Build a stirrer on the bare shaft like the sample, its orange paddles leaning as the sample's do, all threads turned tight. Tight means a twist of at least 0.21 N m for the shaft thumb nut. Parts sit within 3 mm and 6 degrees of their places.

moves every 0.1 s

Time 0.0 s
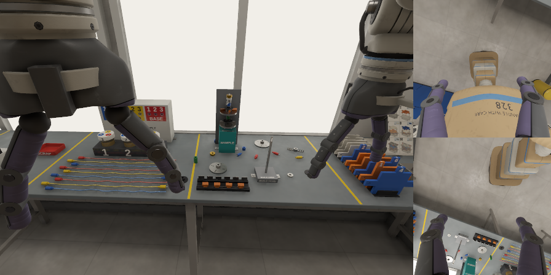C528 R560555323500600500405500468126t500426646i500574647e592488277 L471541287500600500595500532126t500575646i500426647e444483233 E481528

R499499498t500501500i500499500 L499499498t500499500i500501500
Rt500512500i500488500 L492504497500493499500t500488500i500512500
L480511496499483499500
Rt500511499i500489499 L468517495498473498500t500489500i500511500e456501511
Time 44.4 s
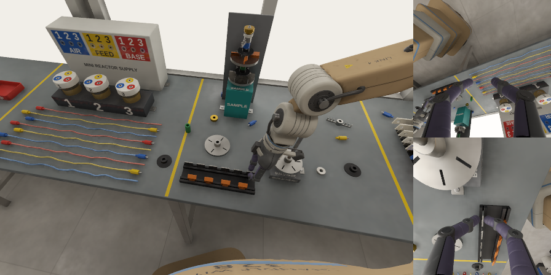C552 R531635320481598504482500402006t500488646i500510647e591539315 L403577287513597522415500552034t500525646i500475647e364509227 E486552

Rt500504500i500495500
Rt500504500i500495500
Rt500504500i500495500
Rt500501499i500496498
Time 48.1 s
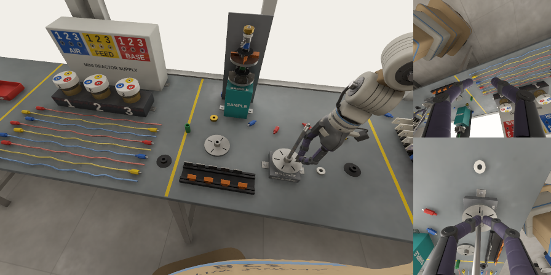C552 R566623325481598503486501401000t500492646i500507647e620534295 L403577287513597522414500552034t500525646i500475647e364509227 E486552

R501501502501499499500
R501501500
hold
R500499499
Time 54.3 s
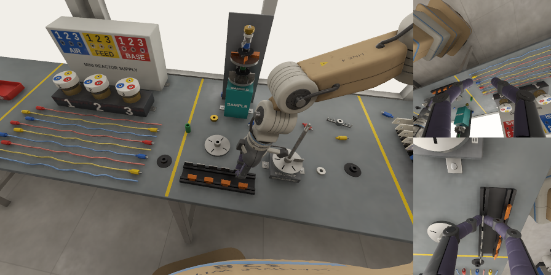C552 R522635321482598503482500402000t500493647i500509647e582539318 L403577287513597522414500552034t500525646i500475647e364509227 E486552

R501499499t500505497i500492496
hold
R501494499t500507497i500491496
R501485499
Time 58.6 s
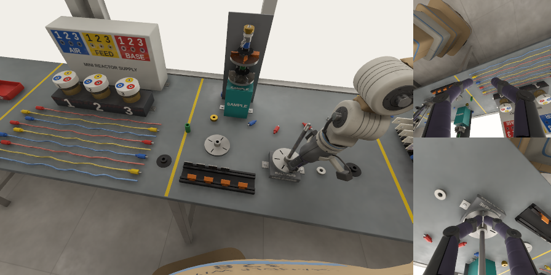C552 R562627320492598517408500462000t500494646i500509647e614535301 L403577287513597522414500552034t500525646i500475647e364509227 E486552

hold
R505499502500481500500
R510499505500461500500e516501484
R511499508501451500500e514500485
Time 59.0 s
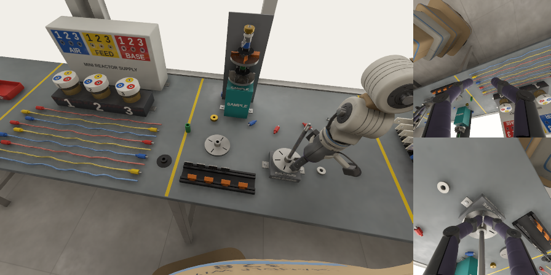C552 R564627321488598514421500439000t500494646i500509647e618535297 L403577287513597522415500552034t500525646i500475647e364509227 E486552

R509499510501451500500
R507499512500450500500
R505498512500454500500
R502498507501470500500
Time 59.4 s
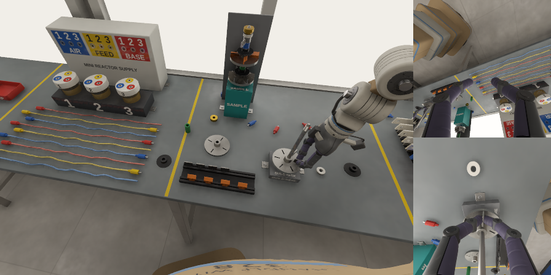C552 R566628325482598505470500405000t500494646i500509647e619535296 L403577287513597522414500552034t500525646i500475647e364509227 E486552

R501498502501488500500
hold
hold
R500499499500500500500t500504498i500493498
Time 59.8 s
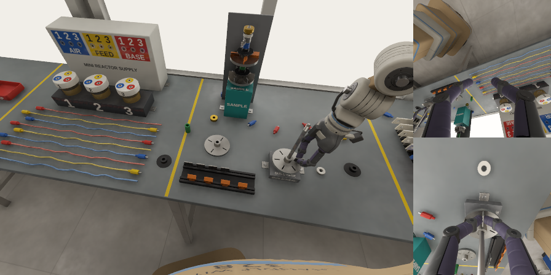C552 R567627327481598503488500401000t500494646i500509647e619535296 L403577287513597522415500552034t500525646i500475647e364509227 E486552

Rt500501499i500498499
Rt500499500i500501500
Rt500497500i500503500
Rt500495500i500505500
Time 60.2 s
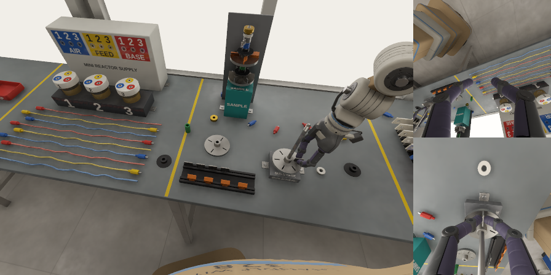C552 R567628327481598502488500401003t500492646i500511647e619535296 L403577287513597522414500552034t500525646i500475647e364509227 E486552

Rt500490500i500508500
Rt500493500i500504500
hold
R501496499
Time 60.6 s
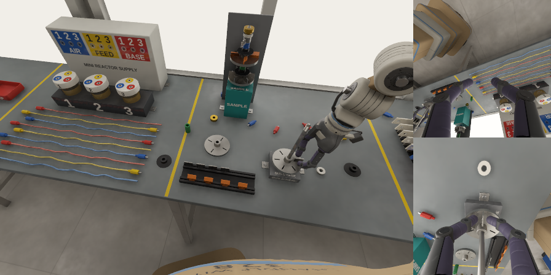C552 R567628327481598502488500401015t500484646i500516647e619535296 L403577287513597522414500552034t500525646i500475647e364509227 E486552

R504483498
R508467497
R510452492
R509443487e511481482
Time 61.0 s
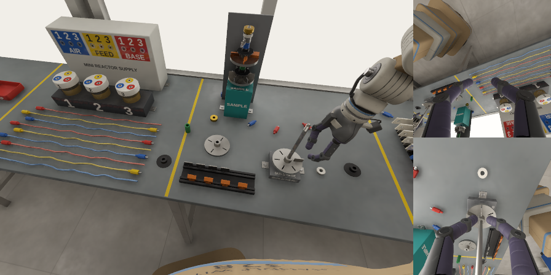C552 R570613325481598503488501401015t500484646i500516647e623532291 L403577287513597522415500552034t500525646i500475647e364509227 E486552

R503437484e506478486
R494439482499501499500e499471492
R482445482e491465499
R470454484e484466507
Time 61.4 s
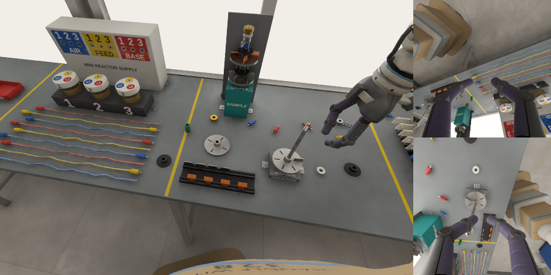C552 R567591319481598504487501401015t500484646i500516647e624521286 L403577287513597522414500552034t500525646i500475647e364509227 E486552

R458472488499501500500e475470517
R448490492
R444510498
R443524501499500501500
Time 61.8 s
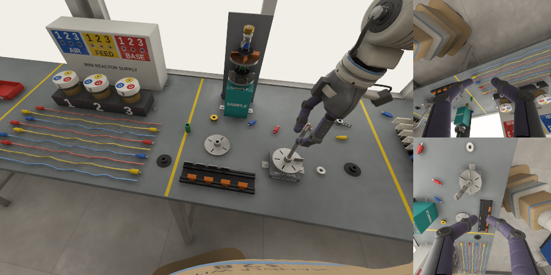C552 R545588316482598503486500401015t500484646i500516647e611510296 L403577288513597522414500552034t500525646i500475647e364509227 E486552

R446535504500501501500
R450540506
R456545507500501501500
R459549508500502502500e454526527
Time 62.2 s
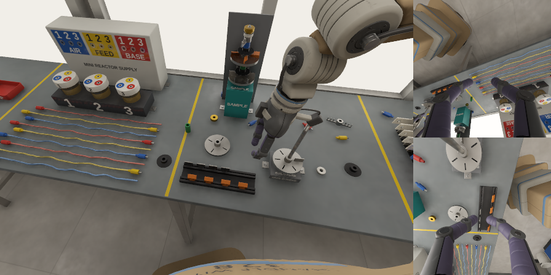C552 R526605319483598502484500401015t500484646i500516647e590515311 L403577287513597522414500552034t500525646i500475647e365509227 E486552

R463551508
R467553507
R476550505501501501500
R485545504
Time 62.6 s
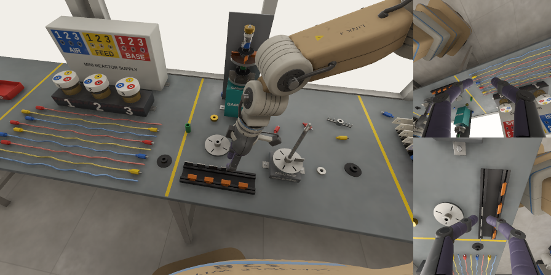C552 R514626322482598503483500402015t500484646i500516647e574528319 L403577287513597522414500552034t500525646i500475647e365509227 E486552

R493534501501501501500
R498525499
R500512499
R501504499
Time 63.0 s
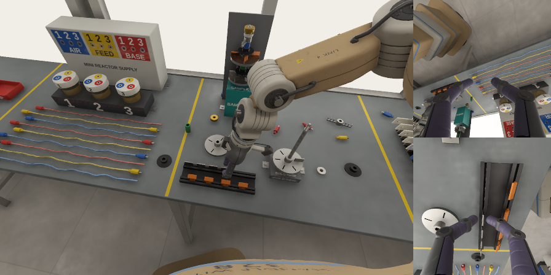C552 R512635323481598503482500402015t500484646i500516647e571536320 L403577287513597522415500552034t500525646i500475647e364509226 E486552

hold
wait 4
R502499500
hold
R502499499
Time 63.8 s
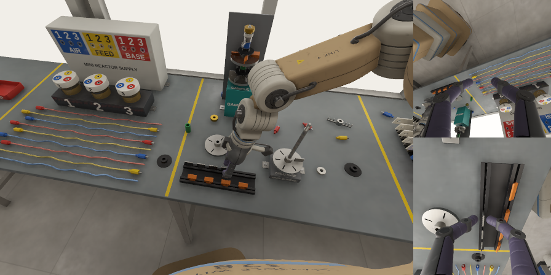C552 R512635323481598504482500402015t500484646i500516647e571537320 L403577287513597522414500552034t500525646i500475647e365509227 E486552

hold
hold
Rt500506500i500494500
hold
Rt500506500i500494500
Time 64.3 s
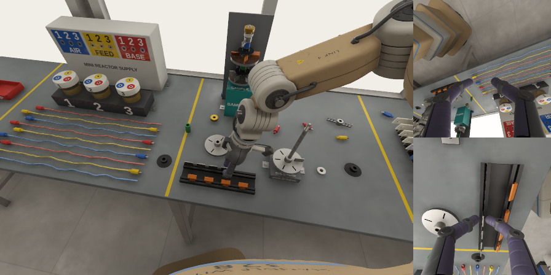C552 R513635323481598504482500402008t500488646i500512647e572537320 L403577287513597522414500552034t500525646i500475647e365509227 E486552

Rt500506500i500494500
R501497499t500506500i500494500
R501489499500501500500t500502499i500497499
R503480498500505500500t500504497i500492496
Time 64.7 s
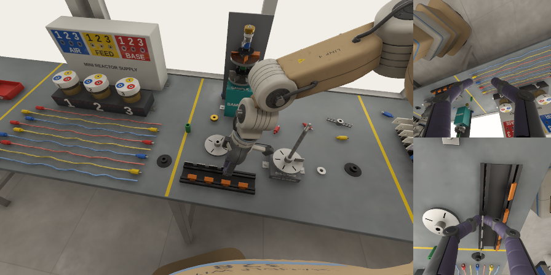C552 R512633323481598504482500402000t500493647i500509648e572536320 L403577287513597522414500552034t500525646i500475647e365509227 E486552

R513479494500518500500t500505497i500491495e512485498
R526482488500532500500t500506497i500491496e518486496
R542482483500538500500t500506498
R551482480500536500500
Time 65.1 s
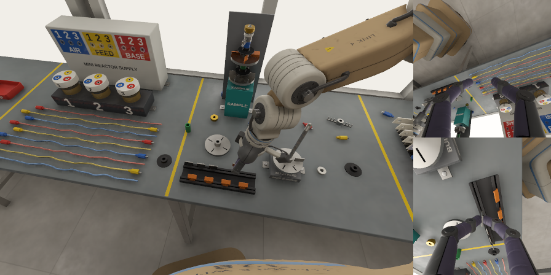C552 R522625319484598511447500415000t500493646i500507647e580529318 L403576287514597522414500552034t500525646i500475647e365509226 E486552

R557481482500532500500
R561485485499529500500
R559490493499525500500
R557495501499522499500e551499471
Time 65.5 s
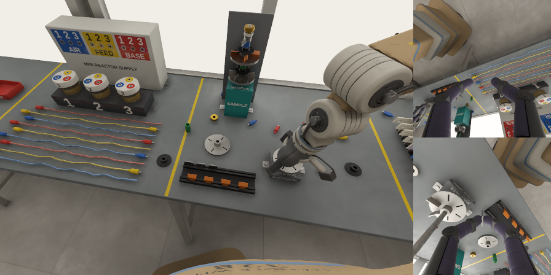C552 R546619314488598516417499445000t500493646i500508647e601526310 L403576287514597522415500552034t500525646i500475647e364509227 E486552

R547502512499518499500
R532507518500514499500
R518506514500508499500
hold
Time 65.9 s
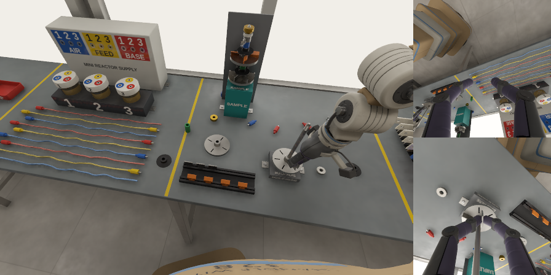C552 R560622319492598517407499463000t500493646i500508647e613529301 L403577287513597522415500552034t500525646i500475647e364509227 E486552

hold
hold
hold
hold
R499499499
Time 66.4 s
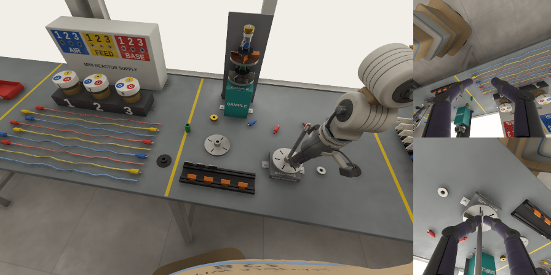C552 R561622320493598518407500463000t500493646i500508647e613529301 L403577287513597522414500552034t500525646i500475647e364509227 E486552

hold
hold
hold
R503500500500499501500
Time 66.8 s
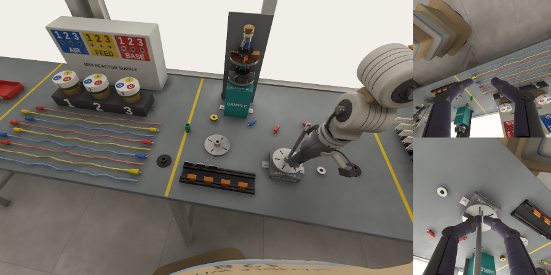C552 R560622320493598518407500463000t500493646i500508647e613529302 L403577287513597522414500552034t500525646i500475647e364509227 E486552

R505502500500497502500
R504502500
R502501499
R500500499
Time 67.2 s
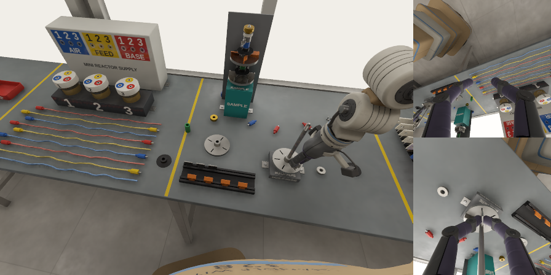C552 R561623320491598517408498460000t500493646i500508647e615531299 L403576287513597522415500552034t500525646i500475647e364509227 E486552

hold
hold
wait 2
R500502499
R500505499
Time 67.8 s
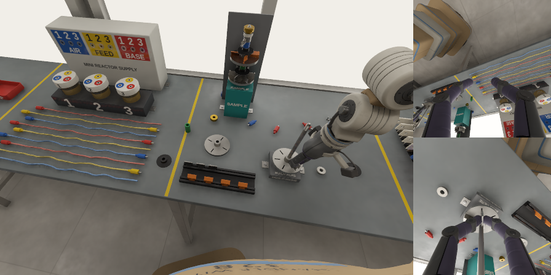C552 R561623320491598517408498460000t500493646i500508647e615531300 L403577287513597522415500552034t500525646i500475647e364509227 E486552

R501508499
R501509499
R500506499
R500502499500500500500
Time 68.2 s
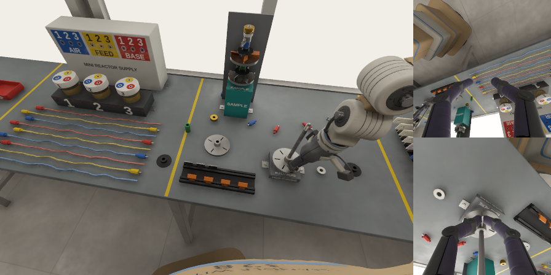C552 R562627320491598517408498460000t500493646i500508647e615533300 L403577287513597522414500552034t500525646i500475647e364509227 E486552

hold
hold
hold
R505498502500481500500
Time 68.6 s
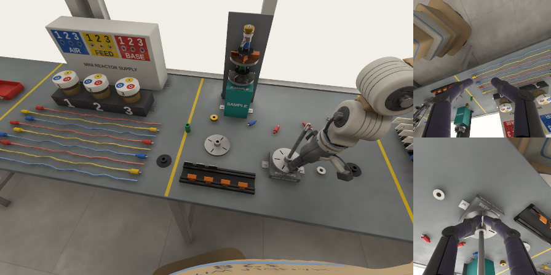C552 R562627320490598517409498458000t500493646i500508647e615533300 L403577287513597522414500552034t500525646i500475647e364509227 E486552

R509498505500462500500
R511499508500452500500
R510499510500451500500
R507499511500451500500
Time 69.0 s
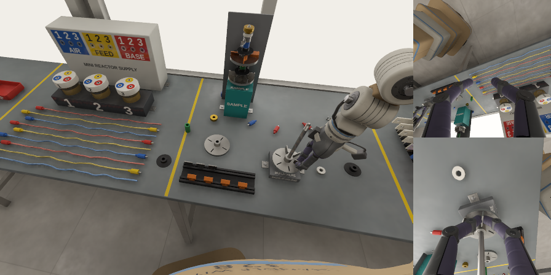C552 R565627323483598508447498415000t500493646i500508647e620535295 L403576287513597522414500552034t500525646i500475647e364509227 E486552

R504498511500456500500
R502498507501472500500
R501498502501489500500
hold
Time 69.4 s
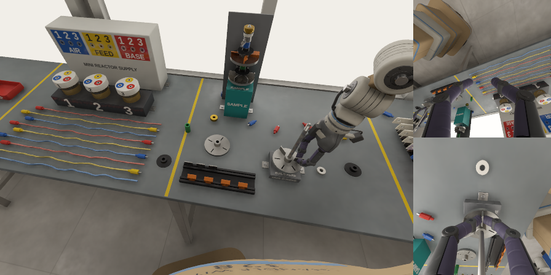C552 R566627326481598501487498401000t500493646i500508647e619534296 L403577287513597522414500552034t500525646i500475647e364509227 E486552

hold
R500499499500500500500t500504498i500493497
R500499499t500501499i500498499
Rt500499500i500501500
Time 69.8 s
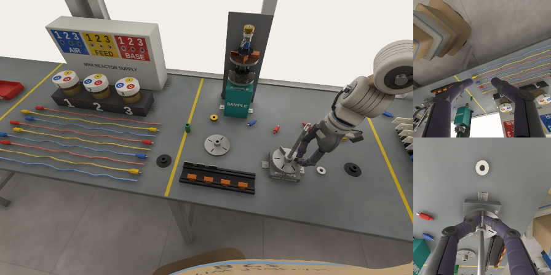C552 R566627326481598501487498401000t500492646i500508647e619534296 L403577287513597522414500552034t500525646i500475647e364509227 E486552

Rt500497500i500503500
Rt500495500i500505500
Rt500492500i500508500
Rt500494500i500506500
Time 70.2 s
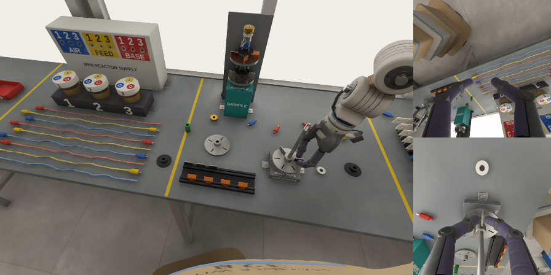C552 R566627326481598501487498401011t500486646i500514647e619534296 L403577287513597522415500552034t500525646i500475647e364509227 E486552

hold
R501496499i500501500
R504485498e503493496
R507470497e506486491
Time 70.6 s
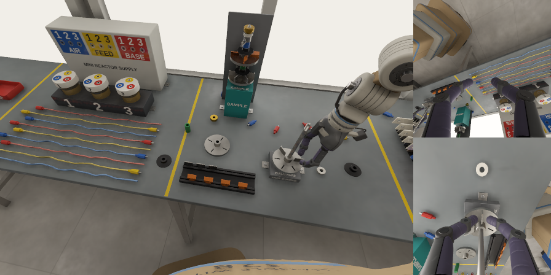C552 R568623326481598501487498401015t500484646i500516647e620534295 L403577287513597522415500552034t500525646i500475647e364509227 E486552

R511456493
R512448489
R506443485
R496443482500501500500e503479489
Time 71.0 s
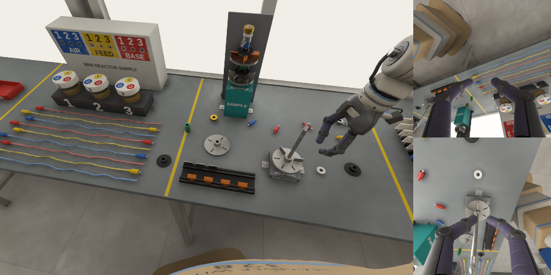C552 R571602321480598502487499401016t500484646i500516647e625528288 L403576287513597522414500552034t500525646i500475647e364509227 E486552

R482447481e494472498
R469453481499501499500e485470509
R456467484e475469519
R448483488
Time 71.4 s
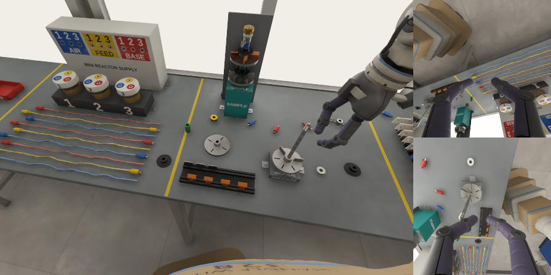C552 R557586315481598502485500401016t500484646i500516647e620517289 L403577288513597522414500552034t500525646i500475647e364509227 E486552

R443499493500500500500
R442512498
R443523502500501501500
R447529505
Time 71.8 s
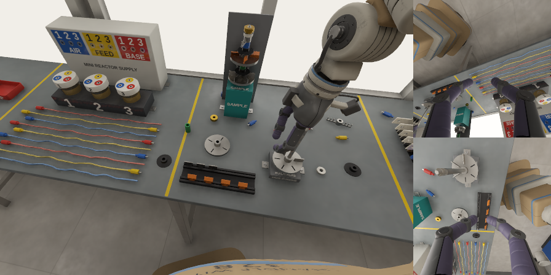C552 R537591315483598503484500401016t500484646i500516647e601510304 L403577287513597522414500552034t500525646i500475647e364509227 E486552

R451535507
R454538509500501502500e451517526
R458541510
R460544511
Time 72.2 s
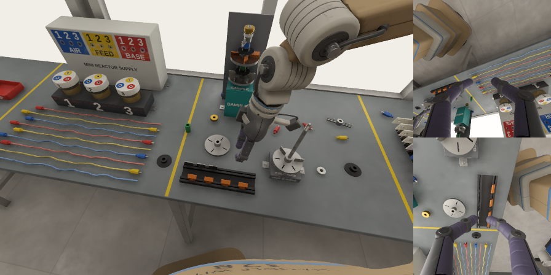C552 R516608320482598502483499401016t500484646i500516647e581516315 L403577287513597522414500552034t500525646i500475647e365509227 E486552

R463547511501501501500
R467548511
R475545508
R484539505
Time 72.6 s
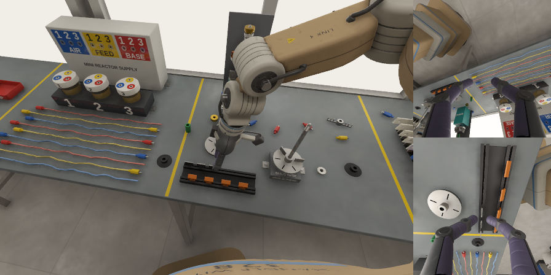C552 R504627324482598502482499402016t500484646i500516647e565530319 L403577287513597522414500552034t500525646i500475647e365509226 E486552

R494530502
R499521499
R500511498
hold
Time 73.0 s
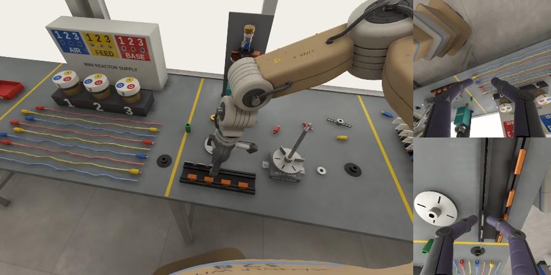C552 R503635324482598503482500402016t500484646i500516647e562537320 L403577287513597522415500552034t500525646i500475647e365509227 E486552

hold
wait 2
R502499500
R503499500
hold
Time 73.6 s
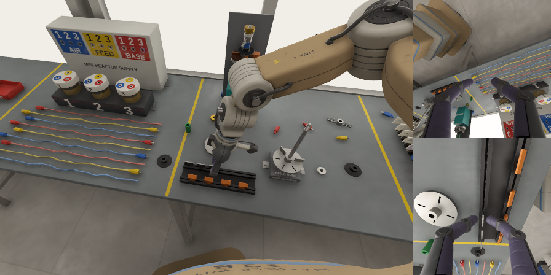C552 R503635325481598503482500402016t500484646i500516647e563537320 L403577287514597522414500552034t500525646i500475647e365509227 E486552

hold
hold
Rt500505500i500494500
hold
Rt500505500
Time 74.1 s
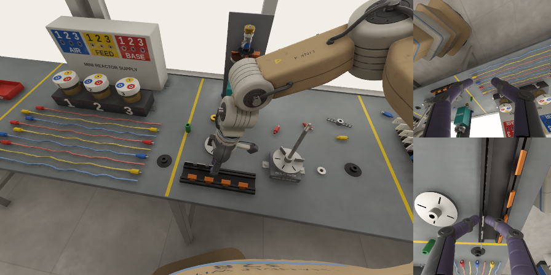C552 R503635325481598503482500402007t500488646i500511647e563537320 L403577287513597522414500552034t500525646i500475647e365509227 E486552

Rt500505500i500494500
Rt500505500i500494500
Rt500505500i500494500
R501494499t500501499i500497498
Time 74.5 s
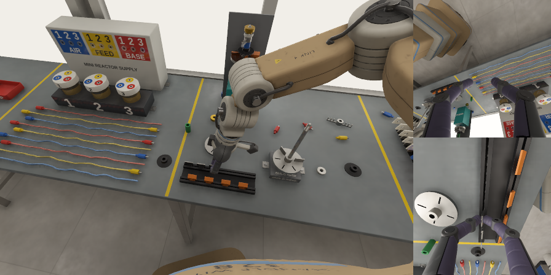C552 R503635325481598503482500402000t500492647i500508648e563537320 L403577287513597522414500552034t500525646i500475647e365509227 E486552

R501485499500501500500t500504498i500492496
R507480497500507500500t500505497i500491495e508485500
R518481492500517500500t500506497e515486499
R531484487500525500500e525489498
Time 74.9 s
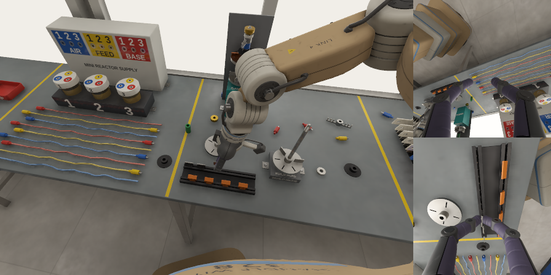C552 R508628323482598506467500406000t500492646i500507646e566532320 L404577287514597522415500552034t500525646i500475647e365509227 E486552

R543484483500529500500
R551483481500529500500
R555484482500527500500
R557486484500525500500
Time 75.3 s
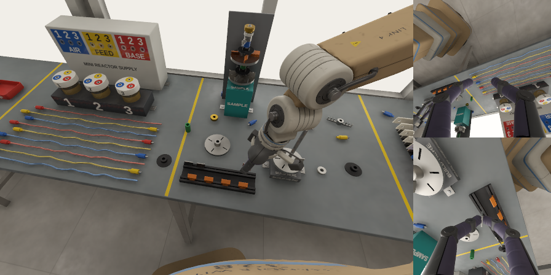C552 R529621316485598514432500427000t500492646i500507646e583528317 L403576287514597522415500552034t500525646i500475647e365509226 E486552

R558488487499524499500
R557493493499522499500e547495479
R557497501499521499500
R551502508500519499500
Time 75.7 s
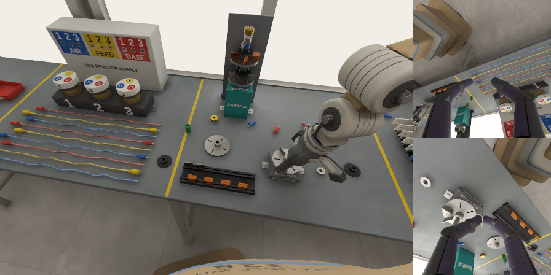C552 R549620314490598517414500449000t500492646i500507646e604527308 L403577287514597522415500552034t500525646i500475647e364509227 E486552

R539508515500516500500
R524507515500511499500
R510503508
hold
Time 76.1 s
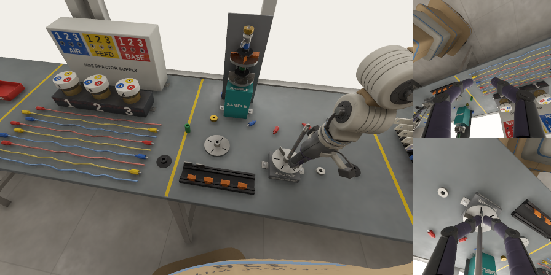C552 R561622320493598517407500463000t500492646i500507646e613531301 L403577287513597522414500552034t500525646i500475647e364509227 E486552

hold
hold
hold
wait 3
R499499499
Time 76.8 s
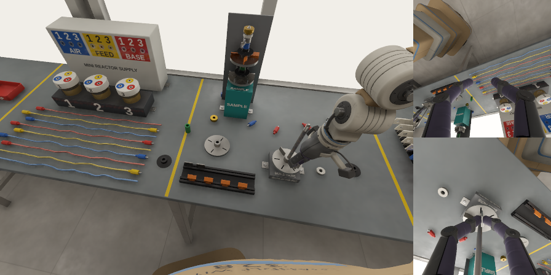C552 R561622319493598518407500463000t500492646i500507646e613531302 L403577287513597522414500552034t500525646i500475647e364509227 E486552

hold
hold
R500498499
hold
R500499499
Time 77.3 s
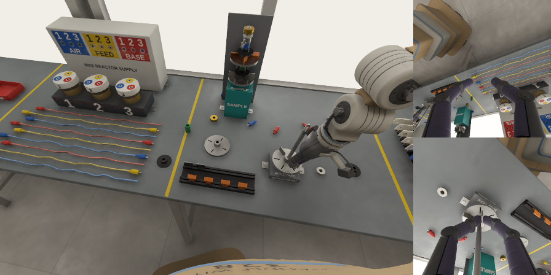C552 R560622319493598518407500463000t500492646i500507646e613531302 L403577287513597522415500552034t500525646i500475647e364509227 E486552

R502500499500501501500
R504502500
R503502500500501500500
R501501499
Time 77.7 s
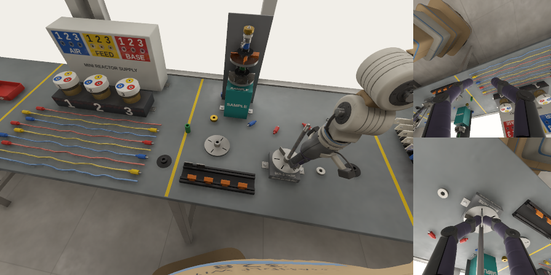C552 R561623320493598518407500464000t500492646i500507646e614532301 L403577287513597522414500552034t500525646i500475647e364509227 E486552

R500500499
hold
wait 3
R500501499
R501504499
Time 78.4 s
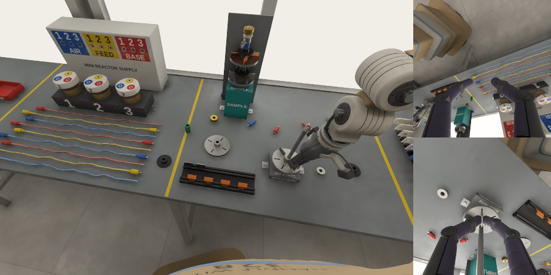C552 R561624320493598518407500464000t500492646i500507646e613532301 L403577287513597522414500552034t500525646i500475647e364509227 E486552

R501508499
R501510499
R500506499
R500502498
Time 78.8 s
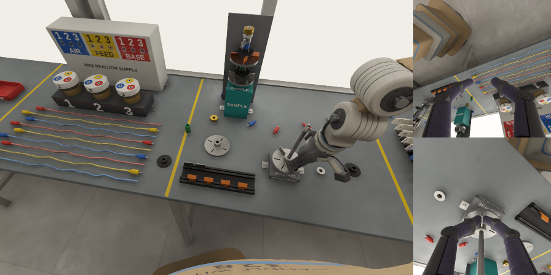C552 R561628320493598517407500464000t500492646i500507646e613534302 L403577287513597522414500552034t500525646i500475647e364509227 E486552

hold
hold
hold
R505499502500480500500
